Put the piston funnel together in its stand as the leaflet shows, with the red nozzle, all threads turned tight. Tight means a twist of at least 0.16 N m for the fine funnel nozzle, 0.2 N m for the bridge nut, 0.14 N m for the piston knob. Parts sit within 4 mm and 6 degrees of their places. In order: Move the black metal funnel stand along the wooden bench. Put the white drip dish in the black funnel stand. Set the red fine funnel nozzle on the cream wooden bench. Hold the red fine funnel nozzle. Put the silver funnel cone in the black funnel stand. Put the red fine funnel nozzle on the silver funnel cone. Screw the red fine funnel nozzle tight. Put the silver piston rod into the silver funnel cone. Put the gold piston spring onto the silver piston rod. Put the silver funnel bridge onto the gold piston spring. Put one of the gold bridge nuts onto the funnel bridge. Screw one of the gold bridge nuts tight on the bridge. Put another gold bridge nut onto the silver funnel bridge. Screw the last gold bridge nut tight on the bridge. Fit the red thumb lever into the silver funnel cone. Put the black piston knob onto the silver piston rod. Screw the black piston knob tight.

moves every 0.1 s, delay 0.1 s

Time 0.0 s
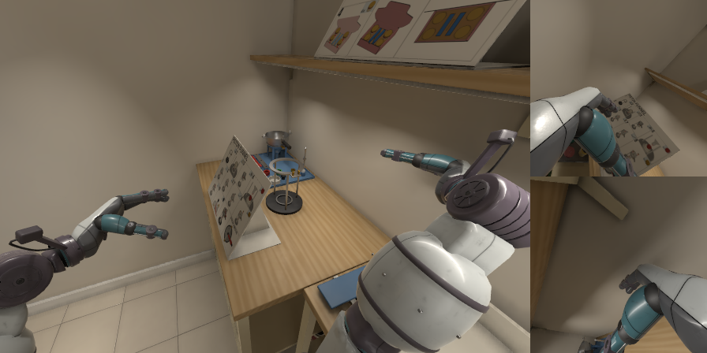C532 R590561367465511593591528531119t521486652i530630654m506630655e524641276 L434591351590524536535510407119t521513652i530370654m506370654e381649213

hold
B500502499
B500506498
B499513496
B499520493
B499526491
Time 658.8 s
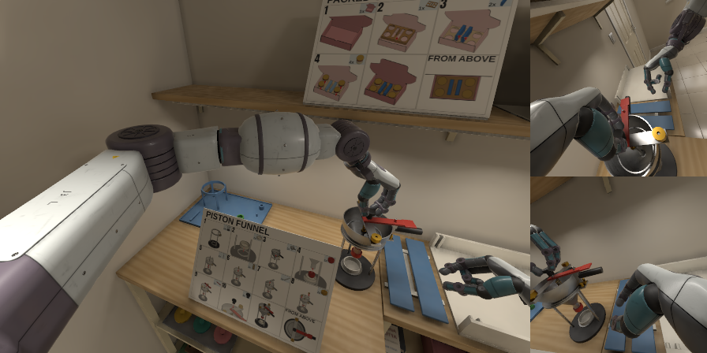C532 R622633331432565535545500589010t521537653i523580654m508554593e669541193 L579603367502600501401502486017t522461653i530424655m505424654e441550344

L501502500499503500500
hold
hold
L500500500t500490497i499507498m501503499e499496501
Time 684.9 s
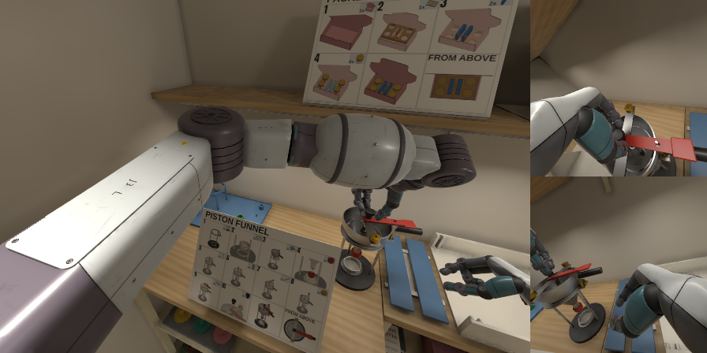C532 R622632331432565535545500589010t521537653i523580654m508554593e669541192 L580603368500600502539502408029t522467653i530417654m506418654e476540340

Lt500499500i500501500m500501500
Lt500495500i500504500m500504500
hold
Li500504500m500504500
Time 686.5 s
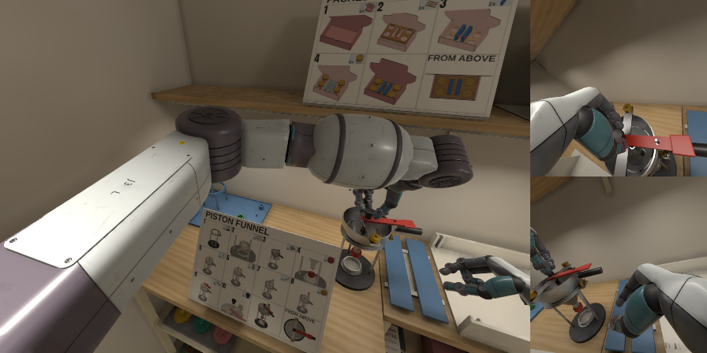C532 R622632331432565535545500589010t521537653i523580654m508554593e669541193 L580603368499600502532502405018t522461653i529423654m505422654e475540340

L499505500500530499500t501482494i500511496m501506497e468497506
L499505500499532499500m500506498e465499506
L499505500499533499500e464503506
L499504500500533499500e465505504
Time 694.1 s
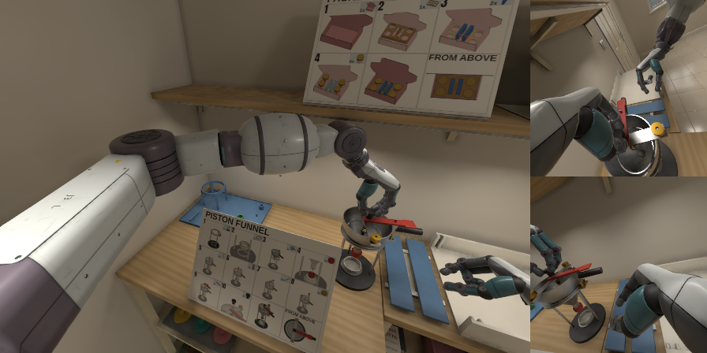C532 R622632330432565535545500589010t521537653i523580654m508554593e669541192 L579604367502600500400502495018t522462653i530424654m506424654e441552344

hold
Lt500490497i500507498m500503499
L501500500t501500500i500500501m500501500
L501499500t500501500i500499500m500499500
L501499500500499500500
L501499500500489500500t500500499i500499499m500498499
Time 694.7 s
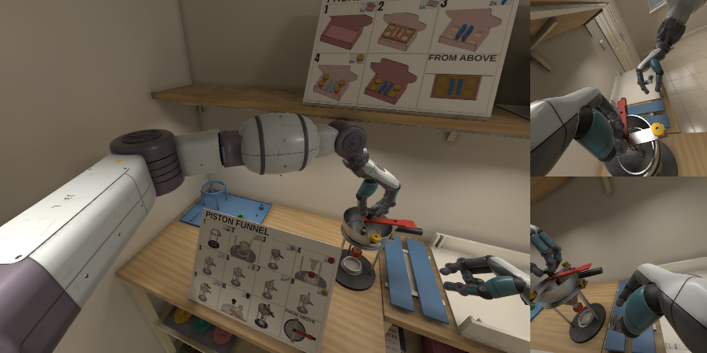C532 R622632330432565535545500589010t521537653i523580654m508554593e669541192 L579603367502600500400502495021t523464653i530423655m506423655e441552344

L500500500500477501500i500498500m500498500
L500499500500469501500t500502500i500495500m500496500e497481499
L501500499500466500500t500503500
L501501499500464500500i500498500
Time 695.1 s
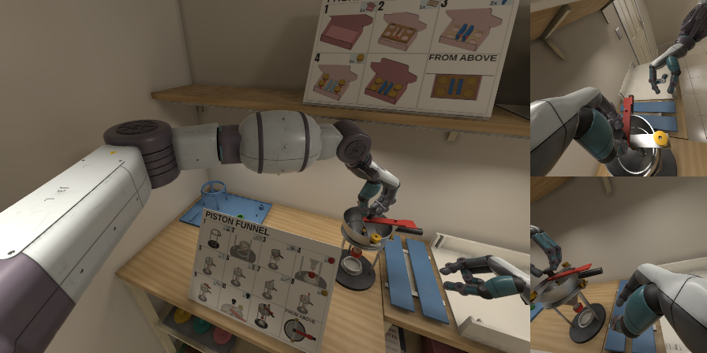C532 R622632331432565535545500589010t521537653i523580654m508554593e669541192 L579603367501600500405501468024t523465653i530420655m506421654e441546344

L501501500501462501500t499501500i500499500m500498500
L501501500501460501500
L501500500501459501500e529489499
L501501500501458501500
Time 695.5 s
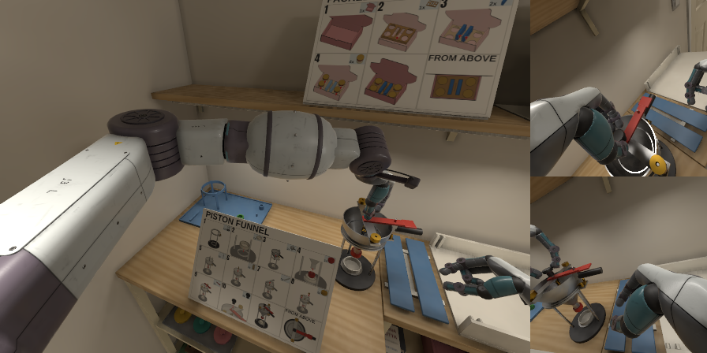C532 R622632331432565535545500589010t521537653i523580654m508554593e669541192 L580603368501600501435501424029t522467653i530418654m506418654e445542344

L501500501501457502500e542491497
L501501501500457502500
L501501501500457502500e547497494
L500501500501460502500
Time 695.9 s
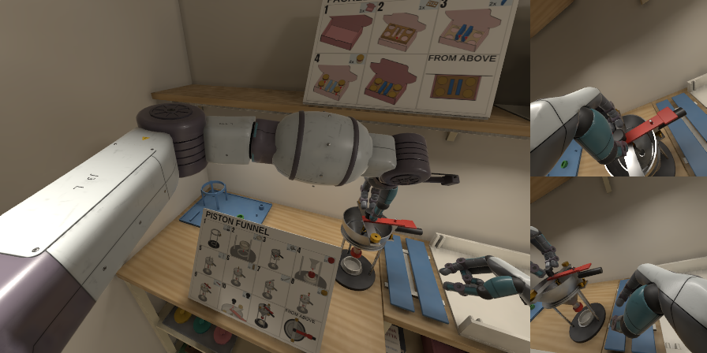C532 R622632331432565535545500589010t521537653i523580654m508554593e669541192 L580603368502600501488501401029t522467653i530417654m506417654e460539343

L500500500501465503500
L500501499500475503500
L500500500500488502500
hold
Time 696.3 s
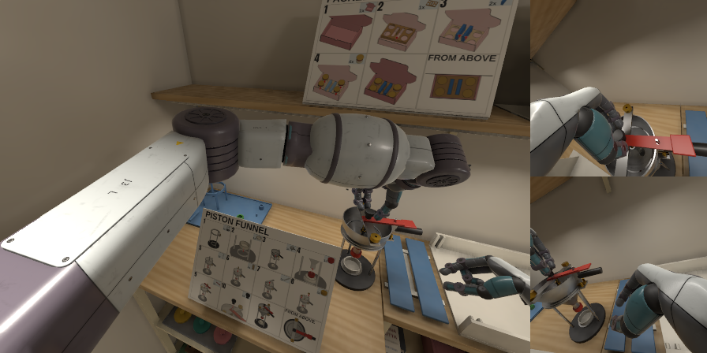C532 R621632331432565535545500589010t521537653i523580654m508554593e669541192 L580603368500600501536501407029t522467653i530417654m506417654e474541340

L499500500
hold
hold
Lt500499500i500501500m500501500
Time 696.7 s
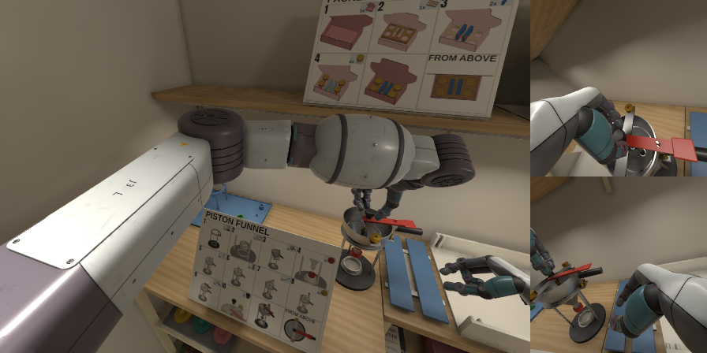C532 R622632331432565535545500589010t521537653i523580654m508554593e669541192 L580603368499600502539502408029t522467653i530417654m506417654e476541340

Lt500496500i500504500m500505500
hold
Lt500496500i500505500m500505500
Lt500497500i500505500m500505500
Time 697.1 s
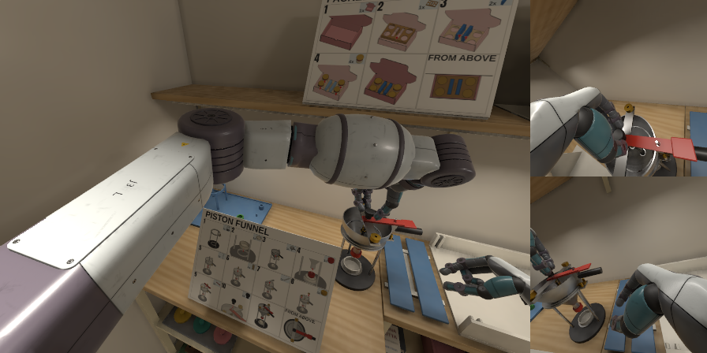C532 R622632331432565535545500589010t521537653i523580654m508554593e669541192 L580603368499600502539502408023t522464653i530420655m506421654e476541340

Lt500502500i500505500m500502500
Lt500494499i499503499m500501499
Lt501485496i499507497m500503498
Lt502477494i499510496m500505498
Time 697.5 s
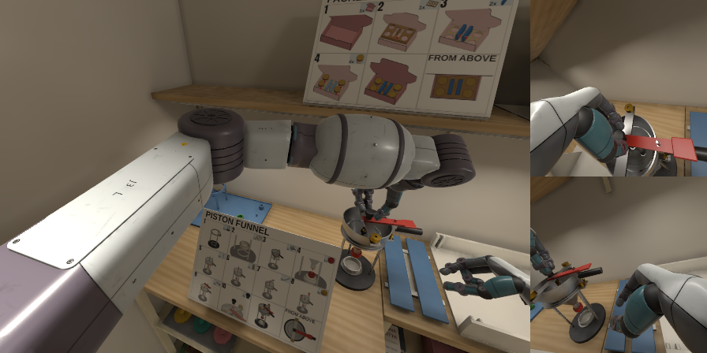C532 R622632331432565535545500589010t521537653i523580654m508554593e669541192 L580603368499600502539502408021t522465653i530424655m506424654e476541340

Lt501486496i500508497m500504498
Li500509497m500505498
L500502500
L500504500500501500500
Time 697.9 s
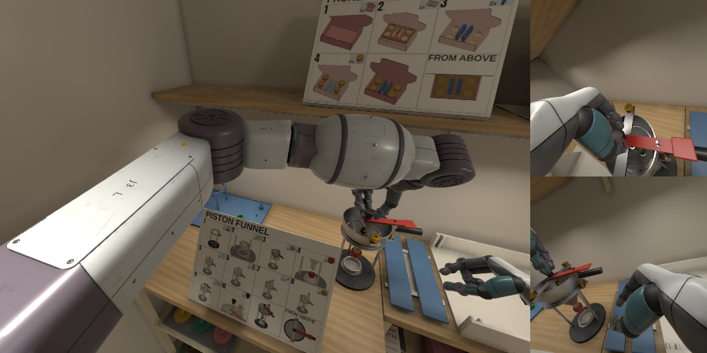C532 R622632331432565535545500589010t521537653i523580654m508554593e669541192 L580603368499600502539502408018t522462653i530423654m505423654e476541340

L500504500500508500500e492497502
L500505500500517500500t501485496i500510497m501506498e483496504
L499505500500526500500t501483495i500511497e473496505
L499505500500531499500t502481494i499513496m501507498e467498506
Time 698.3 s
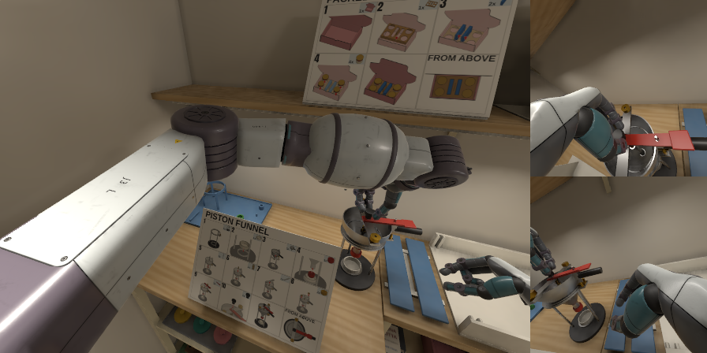C532 R622632331432565535545500589010t521537653i523580654m508554593e669541193 L580604368499600502524502403018t522462653i530424654m506424654e473540341

L499505500499532499500e465500506
L499505500499532499500i499512496e465503506
L499505500499533499500t501481494e465505504
L499505500500533499500e465507503
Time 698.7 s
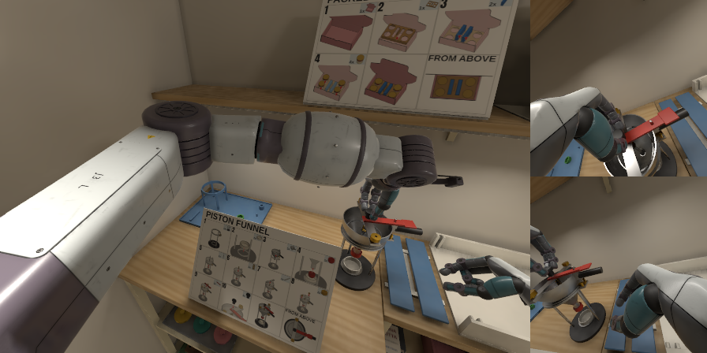C532 R622632331432565535545500589010t521537653i523580654m508554593e669541193 L580604368500600502479502402017t522461652i530424654m506424654e461538343

L499505500499533499500e468508502
L499505500499533499500e470510502
L499505501499533499500e473510501
L499505501499532499500e477511501
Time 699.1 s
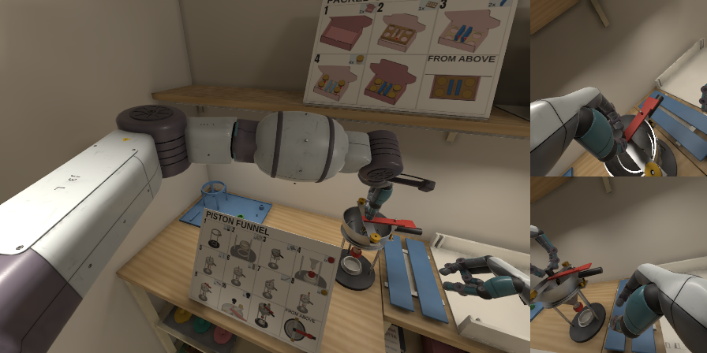C532 R622633331432565535545500589010t521537653i523580654m508554593e669541193 L580604368500600502438502422017t522461652i530424654m506424654e449540344

L499504501499532499500e481512501
L500505501499532499500e486514501
L500504501499533499500e491516500
L500504501499532499500e496520500
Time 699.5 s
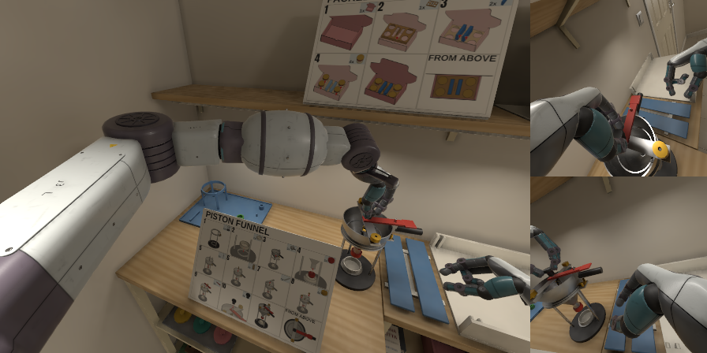C532 R622632331432565535545500589010t521537653i523580654m508554593e669541192 L580604367501600502410501457017t522461652i530424654m506424654e442543344

L500503501499529499500e500521500
L500502501499524499500
L500501501499515499500
hold
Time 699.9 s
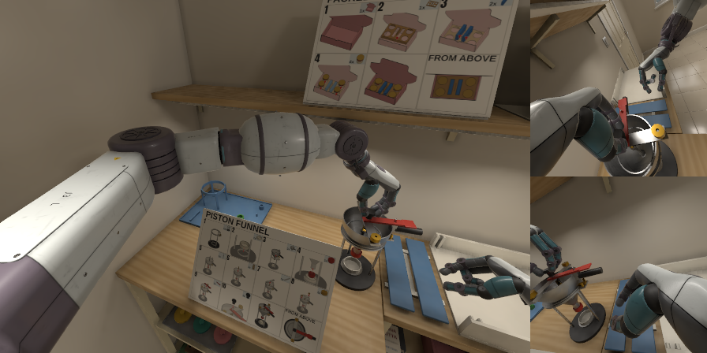C532 R622632331432565535545500589010t521537653i523580654m508554593e669541192 L579604367502600501400502493017t522462652i530424654m506424654e441550344

hold
hold
L501501501t500490498i500506499m500503499
L501500501t501500500i500501500m500501500
Lt500501500i500499500m500499500
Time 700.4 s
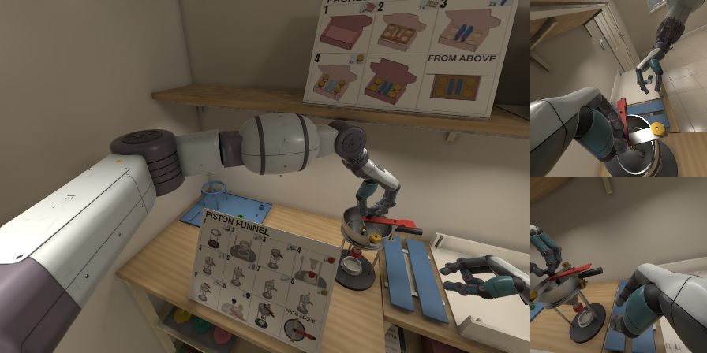C532 R622632331432565535545500589010t521537653i523580654m508554593e669541192 L579604367502600500400502495019t523463653i530423655m506424654e442552344

L501500501500498500500
L500500500500488500500t500500499i500499500m500498500
L500500500500477501500i500499500m500498500
L500500499500469501500t499502500i500497500m500497500e497495500
L501500499500465500500i500497499e501514500
